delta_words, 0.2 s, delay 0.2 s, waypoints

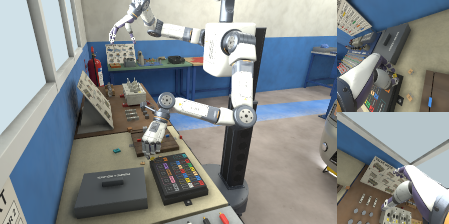R -241 91 1171, 0 100 0, -98 0 -19, 96, tips 15 -12 123, 21 106 124, 4 106 125, -13 107 122, -28 104 102. L -72 490 712, 0 100 1, 47 -1 88, 9, tips 15 -30 124, 15 -64 126, 7 -44 73, -10 -41 64, -21 -39 58. Base. Camera 1352, 0 39 92, 100 0 0

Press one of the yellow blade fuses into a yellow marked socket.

R right 0t500500500 L left 1 down 3 away 1 tipnear 5 cw 1 tipright 10 open 6t500504501i500496500m500500501r500500502l500500501 B500501500
